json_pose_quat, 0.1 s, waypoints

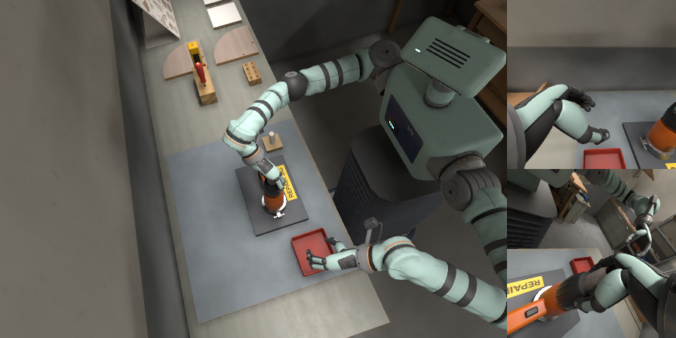R 530 28 1049, -1 1 -100, -54 84 1, 44, tips 13 11 104, 18 68 105, 3 67 105. L 472 265 1090, 24 -66 -71, -94 -34 0, 46, tips 13 -10 104, 18 -69 105, 4 -69 105. Base. Camera 617 421 1894, -4 -47 -88, -96 26 -9
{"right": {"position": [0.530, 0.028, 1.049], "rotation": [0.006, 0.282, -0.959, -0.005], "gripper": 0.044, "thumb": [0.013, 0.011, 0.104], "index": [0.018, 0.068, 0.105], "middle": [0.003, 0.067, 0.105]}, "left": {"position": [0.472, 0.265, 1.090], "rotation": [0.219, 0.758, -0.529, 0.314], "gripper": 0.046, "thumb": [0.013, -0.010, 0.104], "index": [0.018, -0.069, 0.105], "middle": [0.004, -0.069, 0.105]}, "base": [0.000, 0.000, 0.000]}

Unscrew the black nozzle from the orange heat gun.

{"right": {"position": [0.529, 0.029, 1.051], "rotation": [0.002, 0.409, -0.913, -0.003], "gripper": 0.030, "thumb": [0.014, 0.033, 0.100], "index": [0.017, 0.055, 0.103], "middle": [0.004, 0.058, 0.103]}, "left": {"position": [0.471, 0.266, 1.090], "rotation": [0.220, 0.757, -0.529, 0.314], "thumb": [0.012, -0.010, 0.104], "index": [0.018, -0.070, 0.105], "middle": [0.004, -0.068, 0.105]}}
